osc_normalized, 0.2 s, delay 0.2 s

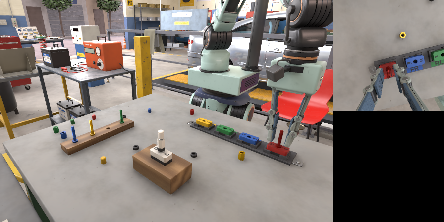R 393 411 940, 0 0 -100, 0 -100 0, 27. Base. Camera 917 512 1201, -67 -63 -39, -68 73 -1

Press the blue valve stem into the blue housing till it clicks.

[0.094, -0.117, 0.198, 0.000, 0.000, 0.000, 0.60, 0.000, 0.000, 0.000]
